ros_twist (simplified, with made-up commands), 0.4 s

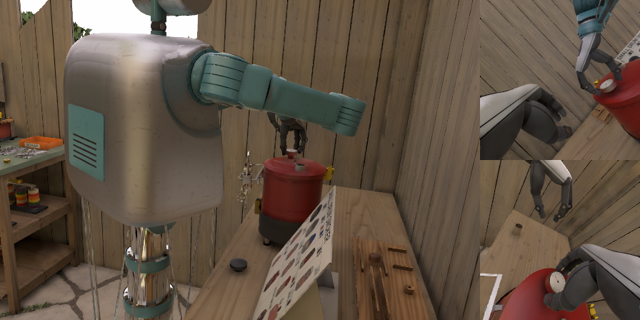R 485 -98 1094, 0 -2 -100, 100 -5 0, 48, tips 15 16 124, 22 79 125, 4 79 125. L 593 11 1134, 13 -48 -87, -22 84 -50, 21, tips 15 -29 125, 21 -64 125, 4 -65 125. Base. Camera -530 -832 1401, 70 66 -27, 70 -71 6

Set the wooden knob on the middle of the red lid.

right_twist: {linear: {x: 0.000, y: 0.000, z: 0.048}, angular: {x: 0.00, y: 0.00, z: 0.04}}
right_gripper: {position: 0.051}
right_thumb: {thumb_x: 0.000, thumb_y: 0.000, thumb_z: 0.000}
right_index: {index_x: 0.000, index_y: 0.000, index_z: 0.000}
right_middle: {middle_x: 0.000, middle_y: 0.000, middle_z: 0.000}
left_twist: {linear: {x: 0.000, y: 0.000, z: 0.000}, angular: {x: 0.00, y: 0.00, z: 0.00}}
left_gripper: {position: 0.021}
left_thumb: {thumb_x: 0.000, thumb_y: 0.000, thumb_z: 0.000}
left_index: {index_x: 0.000, index_y: 0.000, index_z: 0.000}
left_middle: {middle_x: 0.000, middle_y: 0.000, middle_z: 0.000}
cmd_vel: {linear: {x: 0.000, y: 0.000}, angular: {z: 0.000}}
